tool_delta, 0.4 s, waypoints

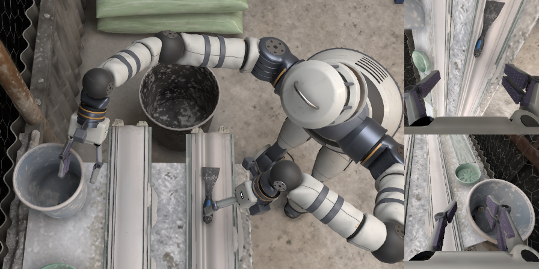R -249 1272 402, -24 68 -70, -96 -8 26, 61. L 113 1323 325, -46 88 -10, 85 47 23, 120. Camera 2250, 3 93 37, 100 -4 0

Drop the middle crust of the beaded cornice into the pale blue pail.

R504485420500500500558 L500500500
